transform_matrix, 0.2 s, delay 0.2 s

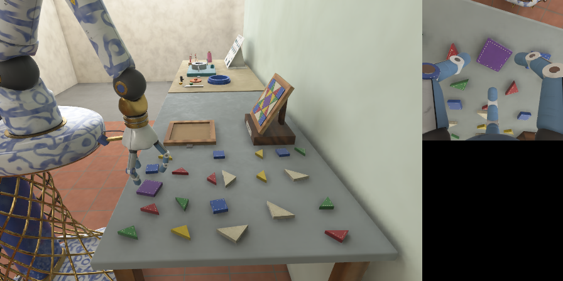R 404 -106 74, 0 0 -100, 26 96 0, 74, tips 0 -45 146, 39 22 147, -39 22 147. Base. Camera 592 -646 470, 0 87 -49, 100 -1 -1
matrix: -0.965 0.263 -0.004 0.404 0.263 0.965 0.002 -0.106 0.004 0.001 -1.000 0.074; gripper: 0.074; thumb: 0.000 -0.045 0.146; index: 0.039 0.022 0.147; middle: -0.039 0.022 0.147
base: 0.000 0.000 0.000

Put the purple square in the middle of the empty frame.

matrix: -0.964 0.265 -0.003 0.406 0.265 0.964 0.002 -0.104 0.003 0.001 -1.000 0.056; gripper: 0.075; index: 0.039 0.023 0.147; middle: -0.039 0.023 0.147
